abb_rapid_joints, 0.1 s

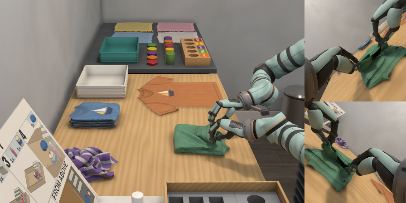R joints 45 39 -58 124 8 -85 104, 509 -52 52, 54 19 -82, 82 9 56, 0, tips 16 38 102, 18 48 106, 7 44 105. L joints 61 55 -74 122 5 -62 111, 523 59 52, 47 -32 -82, -78 29 -56, 0, tips 15 -40 102, 17 -49 106, 3 -40 102. Torso joints 193. Base. Camera 719 1176 662, 0 -92 -40, -100 0 0
T_ROB_R: MoveAbsJ [44.6,39.4,-57.8,123.6,7.9,-85.5,103.7], vmax, fine, tool0;
T_ROB_R: g_MoveTo 0.0;
T_ROB_R: Set_thumb [15.6,37.9,102.4];
T_ROB_R: Set_index [18.2,48.3,106.0];
T_ROB_R: Set_middle [6.8,44.3,105.1];
T_ROB_L: MoveAbsJ [60.6,54.6,-73.5,121.6,5.0,-62.0,110.6], vmax, fine, tool0;
T_ROB_L: g_MoveTo 0.0;
T_ROB_L: Set_thumb [14.9,-40.0,101.7];
T_ROB_L: Set_index [17.2,-48.6,105.7];
T_ROB_L: Set_middle [2.7,-40.2,102.4];
Set_torso [192.8];
Set_base [0.0,0.0,0.0];

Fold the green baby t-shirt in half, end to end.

T_ROB_R: MoveAbsJ [41.9,39.0,-60.1,123.5,-0.2,-83.8,105.8], vmax, fine, tool0;
T_ROB_R: Set_thumb [17.6,65.1,85.7];
T_ROB_R: Set_index [16.3,22.9,92.6];
T_ROB_R: Set_middle [4.3,34.0,99.0];
T_ROB_L: MoveAbsJ [55.6,54.0,-73.0,121.8,-4.1,-61.4,113.1], vmax, fine, tool0;
T_ROB_L: Set_thumb [17.4,-64.9,85.9];
T_ROB_L: Set_index [16.4,-24.0,93.3];
T_ROB_L: Set_middle [4.1,-35.3,98.9];
Set_base [0.1,0.0,0.0];
